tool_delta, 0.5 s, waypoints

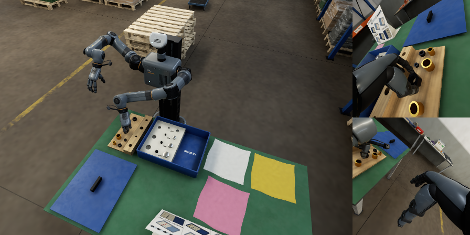R -542 926 1091, 0 100 0, -38 0 -92, 96, tips 17 -13 122, 29 106 123, 6 107 125, -18 107 121. L -326 1094 821, 0 100 0, -38 0 92, 18, tips 16 -22 124, 25 -68 125, 6 -44 64, -13 -42 57. Base. Camera 1985, 2 76 65, 100 -3 0

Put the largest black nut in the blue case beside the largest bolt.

R500500500 L497494445500500499485t503485497i499516495m500500500r500501500 B500500500
